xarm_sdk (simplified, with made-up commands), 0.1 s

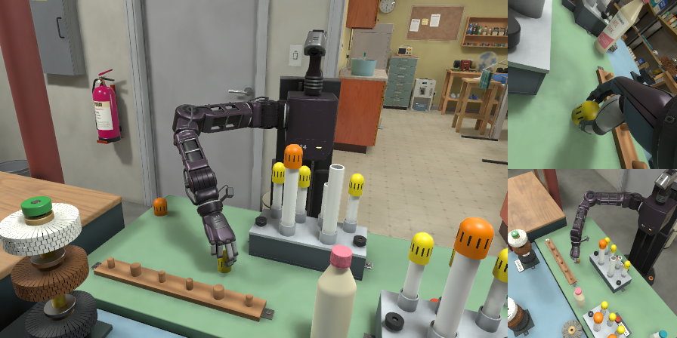R 574 -235 922, 0 0 -100, 79 61 0, 33, tips 13 16 104, 20 61 105, 5 62 105, -8 34 55, -18 33 50. Base. Camera 1281 -122 1451, -93 -6 -37, -8 100 3
arm.set_servo_cartesian([574.1, -234.9, 921.9, -179.9, 0.1, 127.7])
arm.set_gripper_position(344)
arm.move_thumb(12.5, 15.9, 104.2)
arm.move_index(20.0, 60.8, 105.2)
arm.move_middle(5.1, 61.5, 104.9)
arm.move_ring(-8.1, 33.9, 55.2)
arm.move_little(-17.8, 32.9, 50.4)
base.move(0.0, 0.0, 0.0)

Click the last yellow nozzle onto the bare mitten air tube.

arm.set_servo_cartesian([574.0, -234.9, 922.1, -179.9, 0.1, 127.7])
arm.set_gripper_position(312)
arm.move_thumb(12.5, 15.8, 104.2)
arm.move_index(20.0, 60.2, 105.2)
arm.move_middle(5.0, 57.6, 104.9)
arm.move_ring(-8.1, 33.7, 55.2)
arm.move_little(-17.5, 33.1, 49.8)
